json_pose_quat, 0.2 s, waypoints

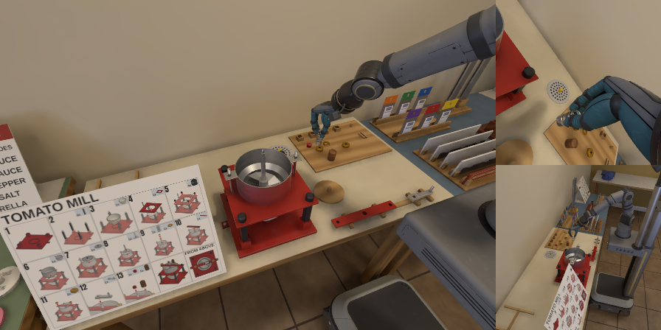R 466 239 998, 0 -2 -100, 98 20 -1, 11, tips 12 26 106, 16 49 106, 3 51 107. Base. Camera -20 595 1409, 71 -19 -68, -31 -95 -6
{"arm": {"position": [0.466, 0.239, 0.998], "rotation": [0.004, 0.634, 0.774, -0.007], "gripper": 0.011, "thumb": [0.012, 0.026, 0.106], "index": [0.016, 0.049, 0.106], "middle": [0.003, 0.051, 0.107]}, "base": [0.000, 0.000, 0.000]}

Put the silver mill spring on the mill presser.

{"arm": {"position": [0.446, 0.301, 1.030], "rotation": [0.005, 0.596, 0.803, -0.007], "gripper": 0.000, "thumb": [0.012, 0.040, 0.102], "index": [0.016, 0.046, 0.105], "middle": [0.004, 0.042, 0.103]}}
